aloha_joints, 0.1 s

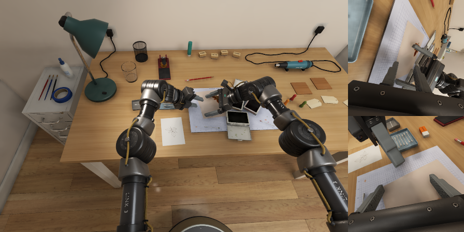R joints 89 3 -95 24 -54 44 -134, 747 -32 777, 13 75 -64, 98 -18 0, 110. L joints 85 7 -69 30 -64 24 -51, 748 22 803, 20 -78 -59, 15 -57 81, 37. Torso joints 507. Camera 226 178 1489, 54 -4 -84, -5 -100 1
[1.491, 0.122, -1.203, 0.522, -1.113, 0.410, -0.889, 0.33, 1.558, 0.060, -1.652, 0.422, -0.944, 0.775, -2.338, 1.00, 0.507]

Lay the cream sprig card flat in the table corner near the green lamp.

[1.491, 0.087, -1.245, 0.461, -1.088, 0.450, -0.900, 0.35, 1.536, 0.050, -1.677, 0.401, -0.911, 0.791, -2.332, 1.00, 0.507]
